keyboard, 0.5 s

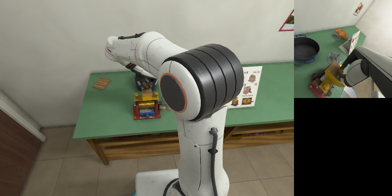R 1 533 570, 0 100 0, 94 0 33, 6, tips 21 46 176, 22 83 178, 9 64 89, -15 61 79, -31 60 72. Base. Head -5 48. Camera 767, 0 74 67, 100 0 0

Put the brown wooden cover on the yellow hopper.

> f1 x6 thumb 0 -13 4 index -1 12 4
